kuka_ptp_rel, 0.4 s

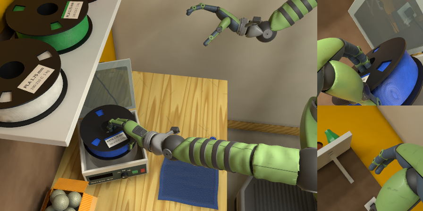R joints -12 5 -6 132 11 -54 41, 663 -220 397, 86 49 -16, 51 -78 36, 118, tips 15 -28 141, 23 110 144, 6 110 144. L joints 5 45 12 80 -54 -7 13, 883 150 172, 50 -14 -86, -75 43 -51, 74, tips 15 -1 146, 22 -91 145, 7 -90 145. Torso joints 475. Camera 679 717 1122, 8 -61 -79, -99 -14 0

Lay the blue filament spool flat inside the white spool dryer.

R: PTP_REL {A1 -0.06, A2 -0.14, A3 0.04, A4 -0.09, A5 0.13, A6 0.21, A7 -0.14}
L: PTP_REL {A1 -2.82, A2 2.46, A3 -6.48, A4 1.40, A5 5.25, A6 -6.25, A7 -2.75}
L: GRIP(58.9)
SET_torso({t1 -1.4})
